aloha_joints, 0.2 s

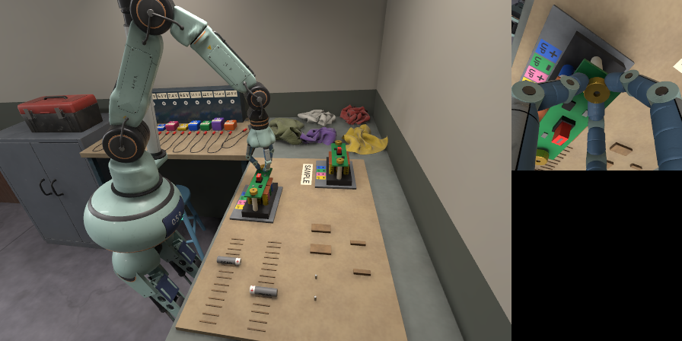R joints -19 15 120 -3 38 19, 375 136 968, 1 1 -100, 100 5 1, 18, tips 0 -17 146, 15 9 146, -15 8 146. Torso joints 288. Base. Camera 570 -714 1455, -22 84 -50, 97 20 -9
[-0.338, 0.264, 2.096, -0.056, 0.658, 0.327, 0.13, 0.000, -0.017, 0.146, 0.015, 0.009, 0.146, -0.015, 0.008, 0.146, 0.288, 0.000, 0.000, 0.000]

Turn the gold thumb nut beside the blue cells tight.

[-0.338, 0.265, 2.096, -0.057, 0.657, 0.398, 0.02, 0.000, -0.004, 0.140, -0.001, -0.001, 0.137, 0.002, -0.001, 0.136, 0.288, 0.000, 0.000, 0.000]
